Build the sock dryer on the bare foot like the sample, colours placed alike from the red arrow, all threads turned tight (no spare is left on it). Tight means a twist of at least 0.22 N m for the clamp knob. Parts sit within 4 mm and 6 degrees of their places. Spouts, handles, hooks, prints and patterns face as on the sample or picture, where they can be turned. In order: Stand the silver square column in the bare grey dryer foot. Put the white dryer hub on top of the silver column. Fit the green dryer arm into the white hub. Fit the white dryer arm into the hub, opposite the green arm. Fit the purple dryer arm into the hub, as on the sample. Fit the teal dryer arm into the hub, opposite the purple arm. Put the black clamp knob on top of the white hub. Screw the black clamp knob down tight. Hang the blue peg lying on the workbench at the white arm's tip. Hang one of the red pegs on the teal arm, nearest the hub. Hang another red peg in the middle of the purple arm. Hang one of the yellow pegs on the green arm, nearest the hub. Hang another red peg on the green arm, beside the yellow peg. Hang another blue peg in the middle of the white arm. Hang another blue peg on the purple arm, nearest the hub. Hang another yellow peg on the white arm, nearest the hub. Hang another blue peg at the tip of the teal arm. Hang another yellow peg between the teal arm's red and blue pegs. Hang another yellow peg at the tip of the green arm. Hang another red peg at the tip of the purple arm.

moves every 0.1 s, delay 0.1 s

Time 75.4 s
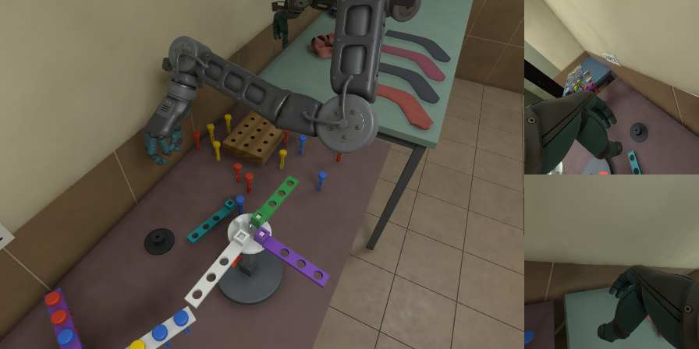C547 R522638544500600500469500595059t515509624i521584625m504584625r488585622e618601539 L452632389502600496556502583033t515477624i524429625m506429626r490460566e543591365

L518487494501483500500t500503500i500498500
L521495494500481500500
L521500495500481500500
L521506496500481500500e509508511
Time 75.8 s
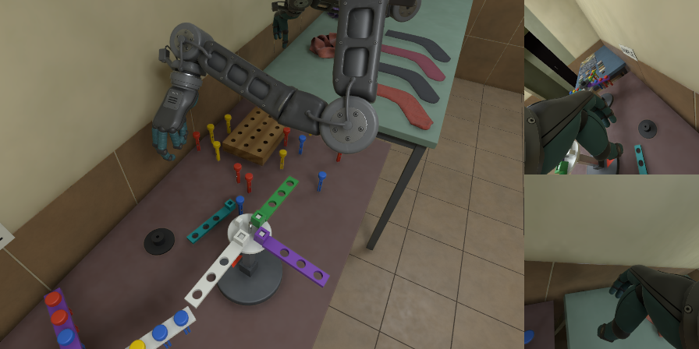C547 R522638544500600500469500595059t515509624i521584625m504584625r488585622e618601539 L459627387502600497535502594039t515480624i524426625m506426626r490460566e546594369

L521511496500481500500e511509513
L520519496500480500500e515516526
L518526497501480500500e518520536
L515535500501480500500e515518536
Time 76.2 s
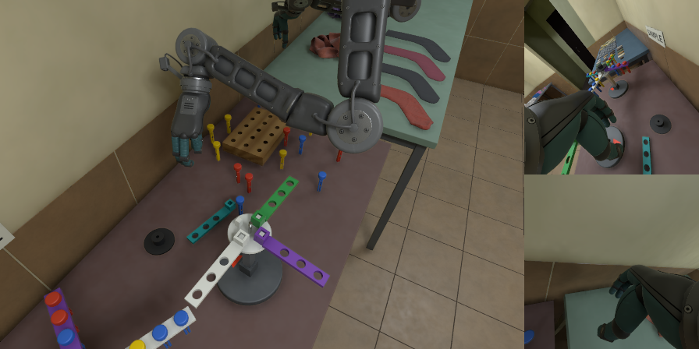C547 R522638543500600500469500595059t515509624i521584625m504584625r488585622e618601539 L467633385502600499509501600039t515480624i524426625m506426626r490460566e552600378

L511541500500481501500e509513529
L507546500499481501500e503511526
L504548501500481500500e497510526
L502548502500481500500e492509526
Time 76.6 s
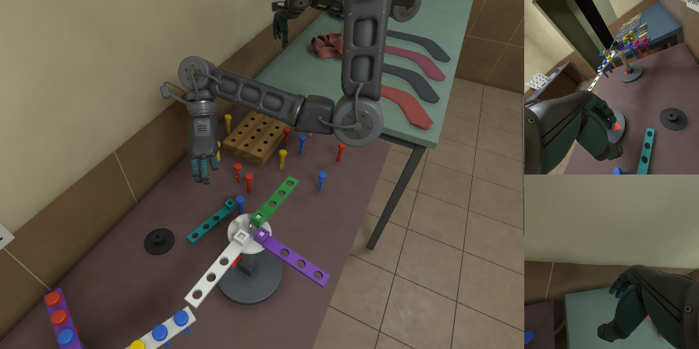C547 R522638544500600500469500595059t515509624i521584625m504584625r488585622e618601539 L471650385502600500482501598039t515480624i524426625m506426626r490460566e553605390

L500545500500481501500
L500542499500481501500
L500538499500481501500
L500536499500481501500
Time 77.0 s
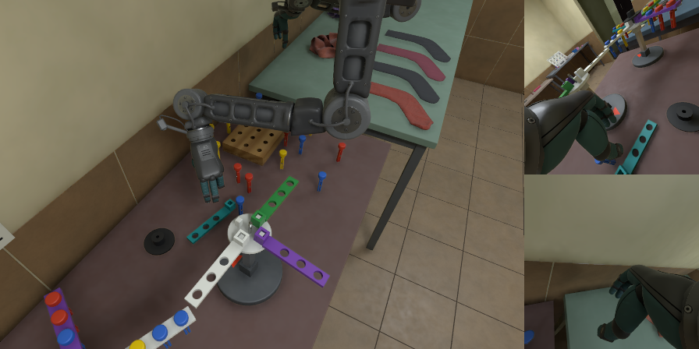C547 R522638544500600500469500595059t515509624i521584625m504584625r488585622e618601539 L471668385501600500456500590039t515480624i524426625m506426626r490460566e548608400

L500534499500481501500
L500533499500481500500
L500532498500482500500
L500529498500486501500
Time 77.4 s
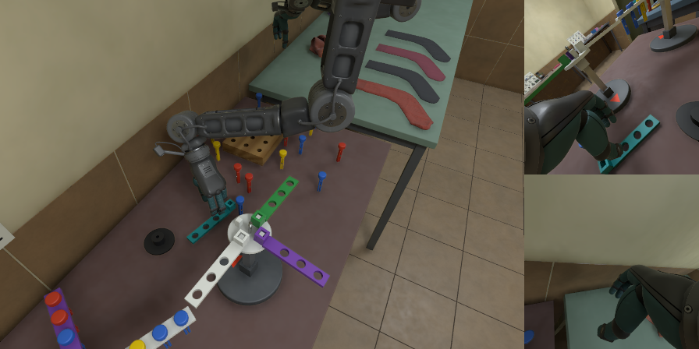C547 R522638544500600500469500595059t515509624i521584625m504584625r488585622e618601539 L471681384501600501434500575039t515480624i524426625m506426626r490460566e540609407

L500524499500490501500
L500515500
hold
hold
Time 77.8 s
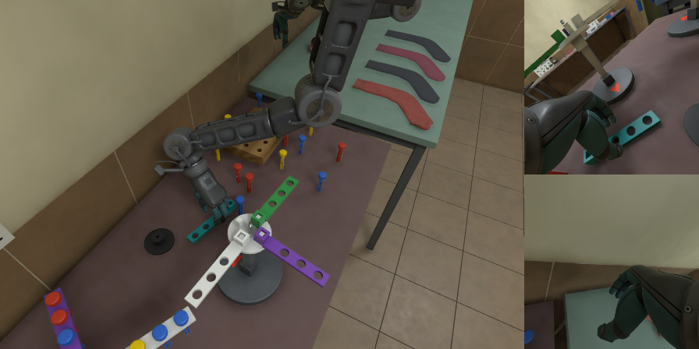C547 R522638544500600500469500595059t515509624i521584625m504584625r488585622e618601539 L471690384500600501425499566039t515480624i524426625m506426626r490460566e536609409

L500500500500500500500
hold
hold
hold
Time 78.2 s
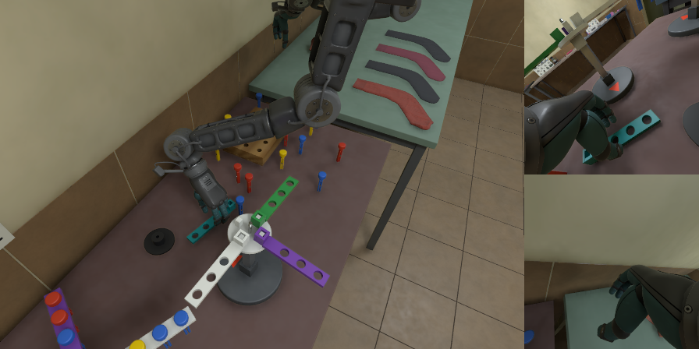C547 R522638544500600500469500595059t515509624i521584625m504584625r488585622e618601539 L471690384500600501425499566039t515480624i524426625m506426626r490460566e536609409

L500506500
L500513501499499500500
L500516501
L500515501
L501509500
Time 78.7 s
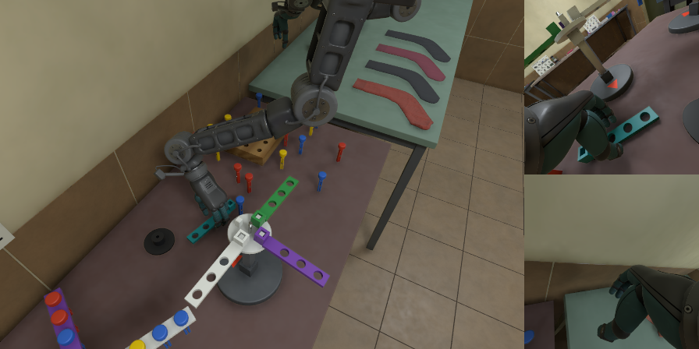C547 R522638544500600500469500595059t515509624i521584625m504584625r488585622e618601539 L471695384500600500424500565039t515480624i524426625m506426626r490460566e533608410

hold
L501502501
Lt501494500i500506500m500506500
Lt501496500i500502500m500502500
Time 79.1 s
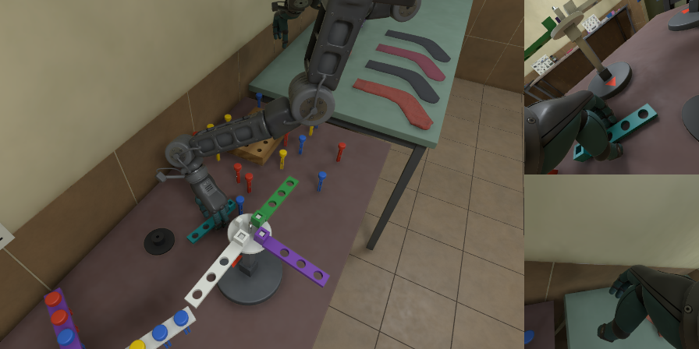C547 R522638543500600500469500595059t515509624i521584625m504584625r488585622e618601539 L471696384500600500424500565037t515480624i524428625m506427625r490460566e533608410

Lt501485497i499506499m500506498r500500498
Lt502476493i499510497m500510496r500500497
Lt502475492i499512497m500511496r500500497
Lt502481494m500511497r500500497
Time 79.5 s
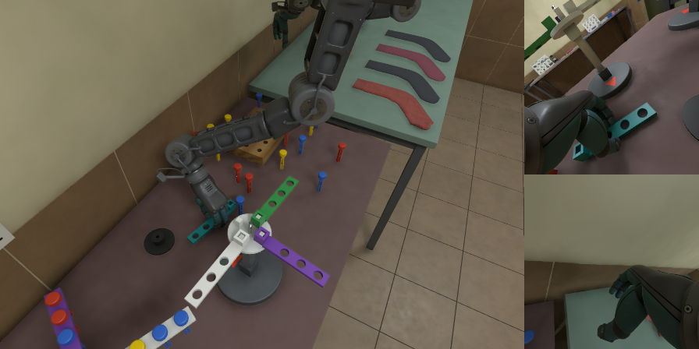C547 R522638543500600500469500595059t515509624i521584625m504584625r488585622e618601539 L471696384500600500424500565023t516469623i523432624m506432624r490460563e533608410

Li499511498r500500497
Lt502481494m499511497r500500497
Lt502480493i499512497r500500497
hold
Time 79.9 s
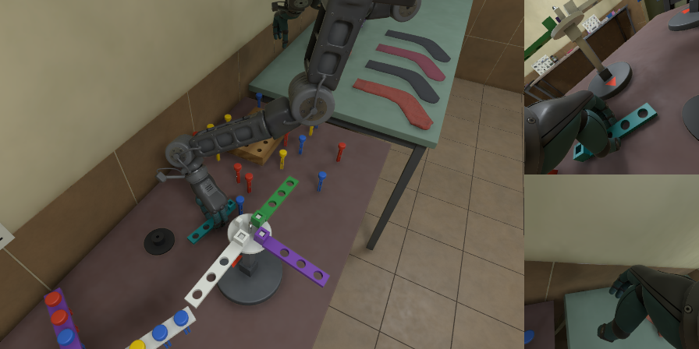C547 R522638544500600500469500595059t515509624i521584625m504584625r488585622e618601539 L471696384500600499424500565022t516470623i524432625m506433624r490460559e533608410

L500495500501502500500r500499498e504500495
L500484501501504500500e512501493
L500470500500508500500
L500459501499513501500t502479493i498510497r500499499
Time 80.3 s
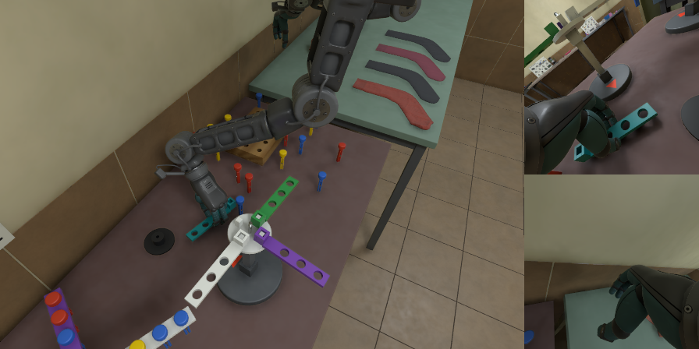C547 R522638544500600500469500595059t515509624i521584625m504584625r488585622e618601539 L471690384500600500428500569022t515470623i524433625m506433624r490459557e537609408

L500455502499517501500
L501456502499519501500
L502457501500519500500r499499499
L504457501500519500500e524495476
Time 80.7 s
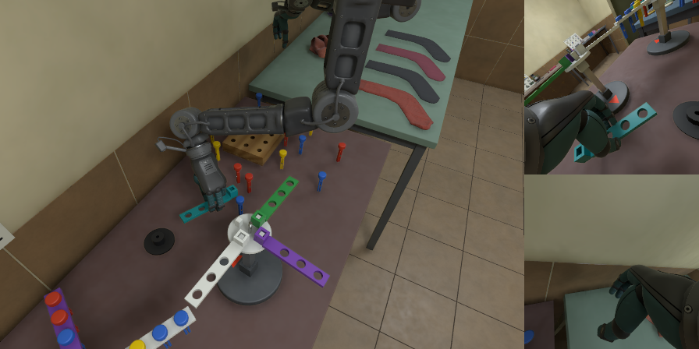C547 R522638544500600500469500595059t515509624i521584625m504584625r488585622e618601539 L471672385498600499448500585022t515470623i523433625m506433624r490458556e548609402

L507456499500519501500
L511455496499520501500
L514454492500519501500
L515455487500519501500e528483466
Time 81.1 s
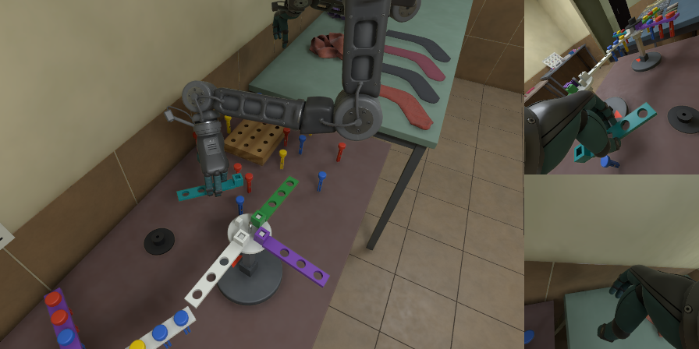C547 R522638544500600500469500595059t515509624i521584625m504584625r488585622e618601539 L475654384497600499473500596022t515470623i523433625m506433624r489457556e559605392

L513458481500519501500e527479464
L510462477500519501500
L508468477500519501500
L505474478500519501500
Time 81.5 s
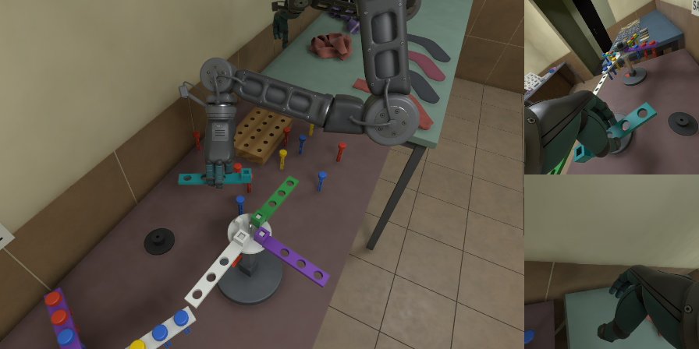C547 R522638544500600500469500595059t515509624i521584625m504584625r488585622e618601539 L480639376495600501499499600022t516470623i523433625m506433624r489457556e570596378

L504480479500519501500
L501485479500519501500
L500491480500519501500e520472478
L499496480500519501500
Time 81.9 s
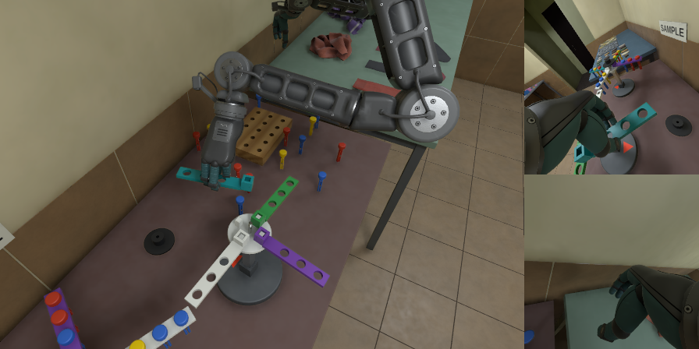C547 R522638544500600500469500595059t515509624i521584625m504584625r488585622e618601539 L481632368494600502526499597022t516470623i523433625m506433624r489457556e579586369

L499501481500519501500
L498506482500519501500
L497510484500517501500e514489499
L497513488500512501500e510499506
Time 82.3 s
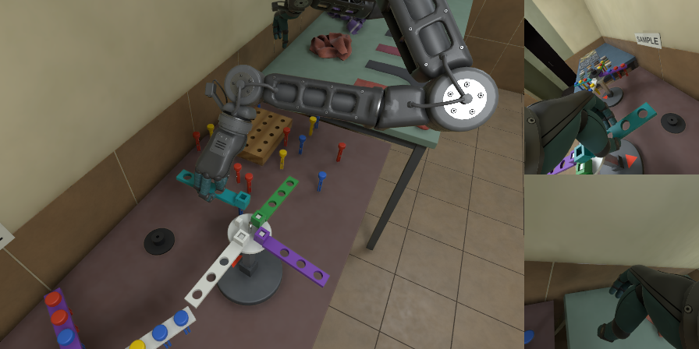C547 R522638543500600500469500595059t515509624i521584625m504584625r488585622e618601539 L480634361494600504550500586022t516470623i523433625m506433624r489457556e585577365

L499513494500507500500e506502506
L500508498
L500503499500501500500
hold
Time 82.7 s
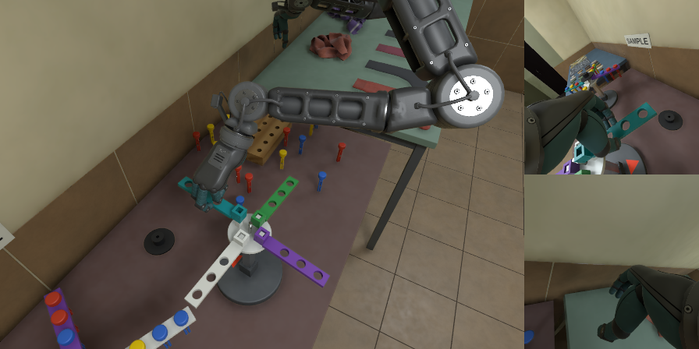C547 R522638544500600500469500595059t515509624i521584625m504584625r488585622e618601539 L479637360494600504556499583022t516470623i523433625m506433624r489457556e587578366

hold
Lt501479492
hold
hold
L500500499502501498500
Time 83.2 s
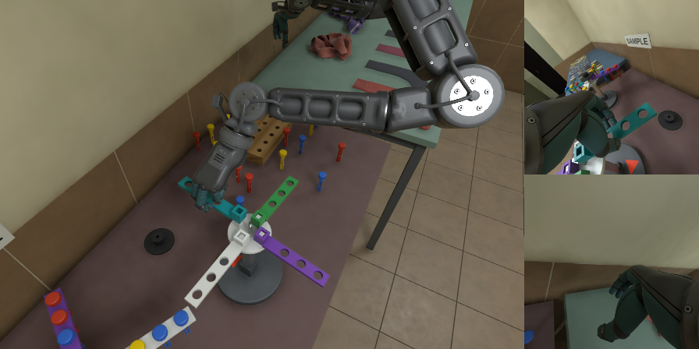C547 R522638544500600500469500595059t515509624i521584625m504584625r488585622e618601539 L479637360494600505556499583022t515470623i523433625m506433624r489457556e587578366

L500501499503502496500t501478493i499512497m500512496
L500503499503502496500t501494499i500506499m500505499
L499506500t499517508i502496503m501495504r501503510
L500509500t500510505i501496502m500497503r501503509
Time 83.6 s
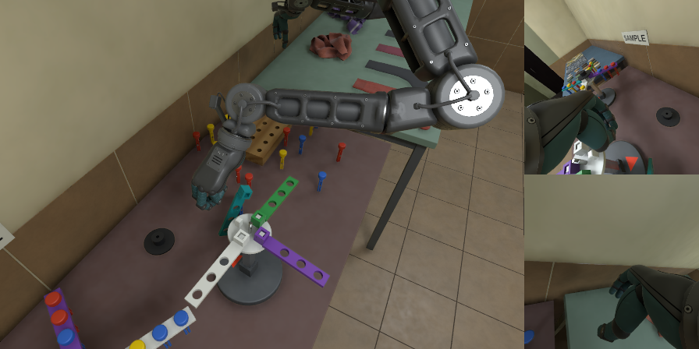C547 R522638544500600500469500595059t515509624i521584625m504584625r488585622e618601539 L480638359498600508557494582000t516452618i522442623m506444621r489457556e585577364

L500507500t499515505i501496502m500495503r500501506
Lr500500503
L500500500
L500500500
